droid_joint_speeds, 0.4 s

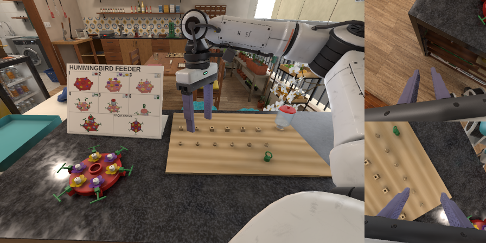R joints 130 61 -117 96 -68 103 24, 415 -363 160, -12 -2 -99, -15 99 0, 82. L joints 50 63 -29 137 76 -108 55, 392 277 93, 34 -2 -94, -6 -100 0, 30. Torso joints 370. Base. Head -40 34. Camera 138 -56 438, 63 -53 -56, -65 -76 0

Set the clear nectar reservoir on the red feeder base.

[0.22, 0.66, 0.00, -0.02, -0.50, 0.32, -1.60, 0.36, 0.87, -0.65, -1.07, -0.22, -0.12, 0.08, 0.54, 0.77, -0.001, 0.000, 0.000, 0.000, 0.00, 0.00]
